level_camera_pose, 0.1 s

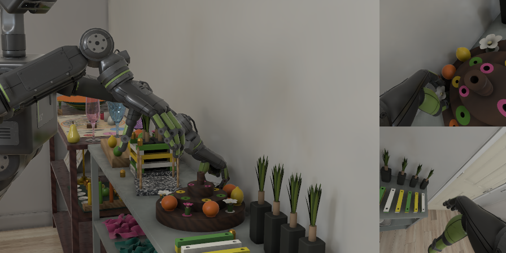R -75 262 1104, 0 100 0, 97 0 -24, 96, tips 15 -12 123, 21 106 124, 4 106 125, -13 107 122, -28 104 102. L 75 527 1691, -1 99 13, -100 1 -10, 18, tips 14 -29 123, 24 -63 124, 5 -62 124, -10 -42 56, -22 -41 51. Base. Camera 580, 0 19 98, 100 -1 0
R481566526500600500597500476096t500500500i500500500m500500500r500500500l500500500 L519632673499599513400501490018t500500500i500500500m500500500r500500500l500500500 B500500500

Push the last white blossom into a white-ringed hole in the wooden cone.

L519632673500599513400501490051t500515501i500483501m500483501r501503505l501503504
